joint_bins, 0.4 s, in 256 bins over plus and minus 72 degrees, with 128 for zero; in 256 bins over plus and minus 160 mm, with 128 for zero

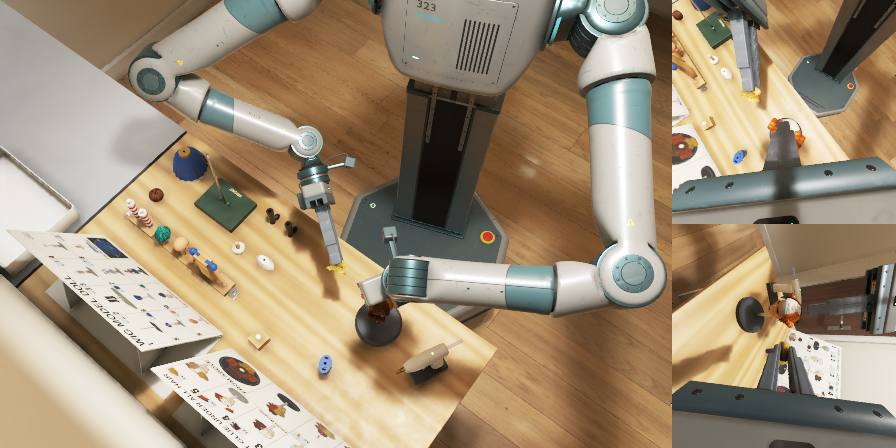R joints 46 55 -114 132 -44 -55 -160, 437 -135 170, 73 52 -44, 48 6 87, 14. L joints 71 21 -93 100 -90 73 -62, 477 -24 198, -28 -25 -93, -67 75 0, 0. Torso joints 869. Base. Camera 978 92 1423, -44 -18 -88, -32 95 -3

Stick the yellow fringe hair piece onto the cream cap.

128 128 128 128 128 128 128 9 127 127 127 127 127 128 128 0 128 128 128 128
